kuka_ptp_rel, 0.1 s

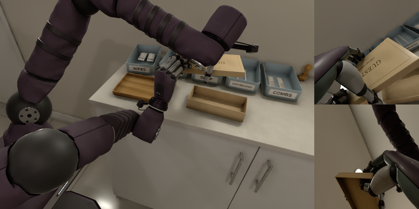R joints -38 78 31 85 -41 -89 -33, 440 493 194, 42 87 25, -23 -17 96, 0, tips 15 33 139, 21 49 141, 4 47 140, -12 45 135, -27 46 121. L joints 45 19 47 98 -82 100 115, 517 528 178, -13 26 -96, 16 -95 -28, 114, tips 15 22 138, 21 -109 140, 4 -108 140, -13 -109 136, -27 -100 123. Torso joints 405. Camera 555 -124 516, -24 74 -63, 95 33 2

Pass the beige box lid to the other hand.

R: GRIP(11.5)
R: SET_thumb({thumb_x 0.1, thumb_y -7.2, thumb_z 0.0})
R: SET_index({index_x 0.1, index_y 6.3, index_z 0.1})
R: SET_middle({middle_x 0.0, middle_y 5.6, middle_z 0.0})
R: SET_ring({ring_x 0.0, ring_y 7.1, ring_z 0.1})
R: SET_little({little_x 0.0, little_y 10.0, little_z 0.0})
L: GRIP(100.4)
